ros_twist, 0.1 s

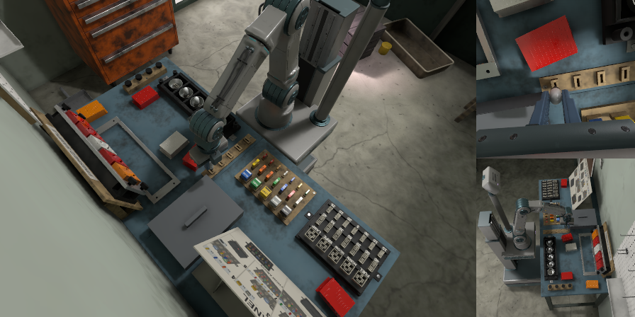R 465 49 66, -1 -1 -100, -100 9 1, 19. Base. Camera 713 377 873, -36 -30 -88, -71 70 5

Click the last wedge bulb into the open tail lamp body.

twist: {linear: {x: -0.035, y: -0.093, z: 0.184}, angular: {x: 0.00, y: 0.00, z: 0.00}}
gripper: {position: 0.009}
cmd_vel: {linear: {x: 0.000, y: 0.000}, angular: {z: 0.00}}
